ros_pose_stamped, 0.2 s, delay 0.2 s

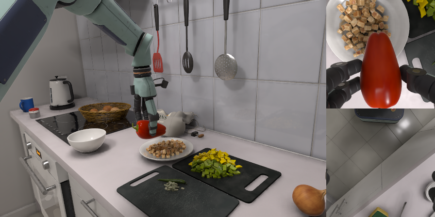R 530 35 239, 0 0 -100, 0 100 0, 152, tips 0 -92 177, 15 90 178, -15 90 178. L 258 812 129, 3 1 -100, 45 -89 1, 52, tips 0 38 176, 15 -35 178, -15 -38 178. Camera 373 46 389, -8 97 -25, 100 6 -6
right_pose: {position: {x: 0.5301, y: 0.0346, z: 0.2387}, orientation: {x: 0.000, y: -1.000, z: 0.000, w: 0.000}}
right_gripper: {position: 0.1523}
right_thumb: {thumb_x: 0.0000, thumb_y: -0.0918, thumb_z: 0.1767}
right_index: {index_x: 0.0152, index_y: 0.0901, index_z: 0.1782}
right_middle: {middle_x: -0.0152, middle_y: 0.0901, middle_z: 0.1782}
left_pose: {position: {x: 0.2580, y: 0.8118, z: 0.1291}, orientation: {x: 0.972, y: 0.233, z: 0.016, w: 0.001}}
left_gripper: {position: 0.0522}
left_thumb: {thumb_x: 0.0000, thumb_y: 0.0381, thumb_z: 0.1764}
left_index: {index_x: 0.0152, index_y: -0.0355, index_z: 0.1781}
left_middle: {middle_x: -0.0152, middle_y: -0.0376, middle_z: 0.1782}

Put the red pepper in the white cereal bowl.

right_pose: {position: {x: 0.5302, y: 0.0345, z: 0.2388}, orientation: {x: 0.000, y: -1.000, z: 0.000, w: 0.000}}
left_pose: {position: {x: 0.1617, y: 0.8445, z: 0.1288}, orientation: {x: 0.956, y: 0.293, z: 0.008, w: -0.001}}
left_gripper: {position: 0.0374}
left_thumb: {thumb_x: 0.0000, thumb_y: 0.0287, thumb_z: 0.1745}
left_index: {index_x: 0.0152, index_y: -0.0289, index_z: 0.1770}
left_middle: {middle_x: -0.0152, middle_y: -0.0304, middle_z: 0.1772}
